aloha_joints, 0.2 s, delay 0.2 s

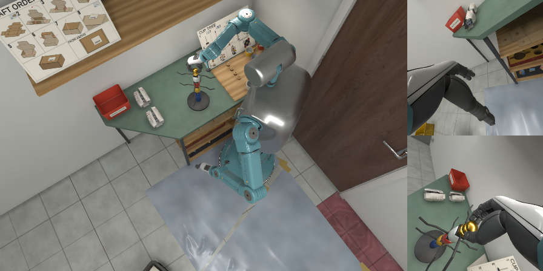R joints 90 31 -86 113 53 -83 73, 473 -67 1166, 0 -1 -100, 98 18 0, 28, tips 17 25 125, 25 68 125, 7 69 125. L joints -45 40 -5 108 -5 -22 44, 189 360 800, 0 0 -100, -100 0 0, 96, tips 15 12 123, 21 -106 124, 4 -106 125. Torso joints 456. Base. Camera -53 740 2586, 19 -31 -93, -89 -46 -3
[-0.793, 0.691, -0.091, 1.881, -0.084, -0.385, 0.773, 1.00, 0.015, 0.012, 0.123, 0.021, -0.106, 0.124, 0.004, -0.106, 0.125, 1.563, 0.536, -1.504, 1.975, 0.931, -1.441, 1.279, 0.30, 0.017, 0.025, 0.125, 0.025, 0.068, 0.125, 0.007, 0.069, 0.125, 0.456, 0.000, 0.000, 0.000]

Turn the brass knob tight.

[-0.790, 0.690, -0.094, 1.877, -0.084, -0.384, 0.773, 1.00, 0.015, 0.012, 0.123, 0.021, -0.106, 0.124, 0.004, -0.106, 0.125, 1.558, 0.659, -1.491, 1.806, 1.432, -0.999, 0.171, 0.40, 0.015, 0.020, 0.125, 0.025, 0.074, 0.125, 0.007, 0.073, 0.125, 0.457, 0.000, 0.000, 0.000]
